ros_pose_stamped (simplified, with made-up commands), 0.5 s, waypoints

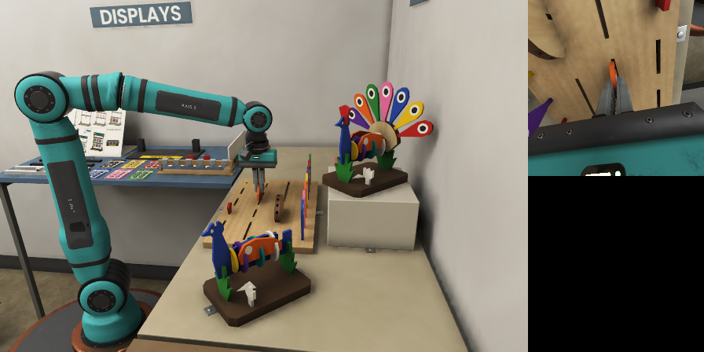R 565 -19 914, 0 0 -100, -92 40 0, 5. Camera 332 -1068 1351, 22 91 -35, 97 -24 -4
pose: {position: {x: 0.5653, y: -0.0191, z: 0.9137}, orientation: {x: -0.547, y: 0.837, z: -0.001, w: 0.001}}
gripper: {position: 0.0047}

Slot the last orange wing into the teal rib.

pose: {position: {x: 0.5336, y: -0.1039, z: 0.9837}, orientation: {x: -0.465, y: 0.885, z: -0.002, w: 0.002}}
gripper: {position: 0.0004}
